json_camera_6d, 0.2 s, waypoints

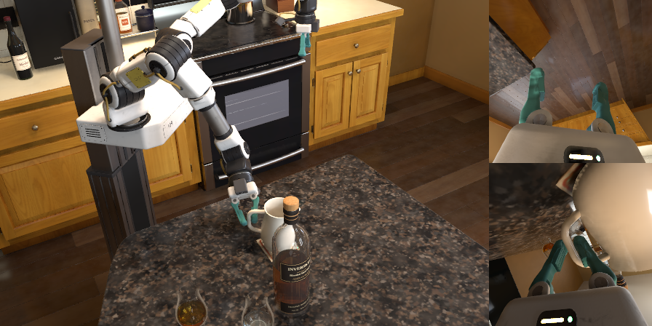R 11 145 1266, 19 91 -38, 97 -24 -10, 10. L 205 -389 1662, 5 84 54, 30 -53 79, 72. Camera 890, -5 -84 -54
{"right": {"position": [0.011, 0.145, 1.266], "rotation": [0.178, 0.349, 0.920, 0.966, -0.238, -0.097], "gripper": 0.010}, "left": {"position": [0.205, -0.389, 1.662], "rotation": [-0.953, -0.118, 0.278, 0.297, -0.531, 0.794], "gripper": 0.072}}

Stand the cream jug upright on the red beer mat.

{"right": {"position": [0.009, 0.147, 1.268], "rotation": [0.182, 0.348, 0.920, 0.965, -0.241, -0.100], "gripper": 0.000}, "left": {"position": [0.204, -0.389, 1.661], "rotation": [-0.953, -0.117, 0.278, 0.297, -0.530, 0.794], "gripper": 0.072}}
